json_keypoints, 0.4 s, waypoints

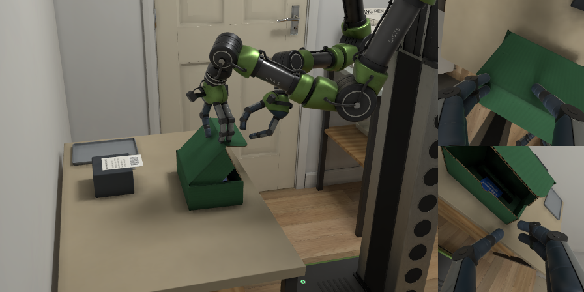R 397 -88 125, 74 0 -67, 50 -66 56, 22, tips 0 -20 145, 12 19 147, -12 19 146. L 532 46 183, 0 22 -98, 31 -93 -21, 69, tips 0 44 146, 12 -43 146, -12 -43 147. Base. Camera 836 1302 754, -22 -88 -42, -97 24 0
{"right": {"points": [307.2, -88.2, 205.5, 386.0, -74.0, 113.6, 407.1, -101.9, 137.0], "thumb": [0.0, -20.2, 145.2], "index": [11.5, 18.8, 146.7], "middle": [-11.5, 19.3, 146.1]}, "left": {"points": [531.7, 20.1, 300.4, 545.5, 4.7, 174.1, 517.9, 87.7, 192.6], "thumb": [0.0, 43.8, 145.5], "index": [11.5, -42.7, 146.4], "middle": [-11.5, -42.9, 146.8]}, "base": [0.0, 0.0, 0.000]}

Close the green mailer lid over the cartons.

{"right": {"points": [312.4, -25.6, 214.5, 369.8, -22.8, 107.0, 402.4, -31.2, 132.5], "thumb": [0.0, -19.6, 145.7], "index": [11.5, 19.8, 146.0], "middle": [-11.5, 18.5, 146.5]}, "left": {"points": [516.9, 21.3, 282.1, 531.0, 5.0, 155.7, 503.0, 89.0, 174.2], "thumb": [0.0, 44.1, 145.1], "index": [11.5, -43.0, 146.3], "middle": [-11.5, -43.0, 146.3]}, "base": [-0.1, 0.1, -0.001]}
